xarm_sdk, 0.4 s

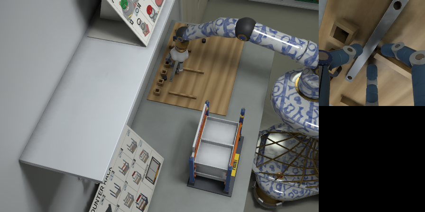R 711 -95 34, 18 0 -98, -98 -1 -18, 32, tips 0 -24 146, 21 12 146, -21 12 146. Base. Camera 307 1147 1684, 21 -50 -84, -96 -28 -8
arm.set_servo_cartesian([711.3, -94.5, 34.0, -169.9, -0.2, -89.6])
arm.set_gripper_position(189)
arm.move_thumb(0.0, -23.7, 146.4)
arm.move_index(20.5, 12.0, 146.4)
arm.move_middle(-20.6, 12.0, 146.2)
base.move(0.0, 0.0, 0.0)

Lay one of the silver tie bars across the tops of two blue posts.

arm.set_servo_cartesian([711.9, -94.7, 26.8, -169.8, -0.2, -89.6])
arm.set_gripper_position(187)
arm.move_thumb(0.0, -23.8, 146.4)
arm.move_index(20.6, 12.1, 146.3)
arm.move_middle(-20.6, 12.1, 146.1)
base.move(0.0, 0.1, 0.0)
